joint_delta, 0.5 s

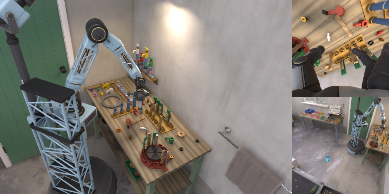R joints 48 21 2 129 6 24 -70, 431 -366 210, 12 -5 -99, 94 32 10, 86, tips 0 -62 176, 30 125 157, 0 48 177, -30 125 157. Torso joints 527. Base. Camera -801 -874 1291, 75 29 -59, 39 -92 5

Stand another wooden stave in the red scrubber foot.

R585518603541489434307464t500518493i500500500m500482483r500499501 B500500500
